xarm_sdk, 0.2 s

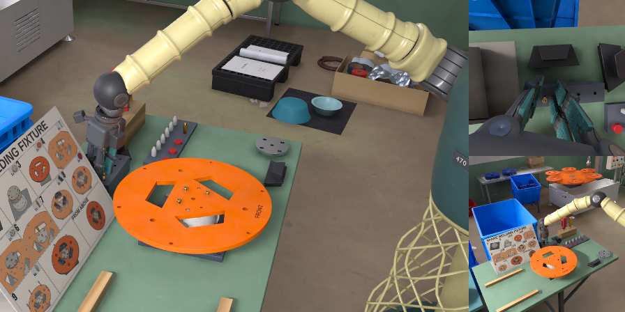R 942 -463 78, 11 -18 -98, -87 -50 -1, 24. Base. Camera 1308 813 911, -44 -74 -51, -88 46 9
arm.set_servo_cartesian([942.5, -463.4, 77.9, -179.7, -12.0, -60.1])
arm.set_gripper_position(180)
base.move(0.0, 0.0, 0.0)

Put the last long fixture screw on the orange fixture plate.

arm.set_servo_cartesian([942.7, -463.9, 77.4, -179.7, -12.1, -60.1])
arm.set_gripper_position(0)
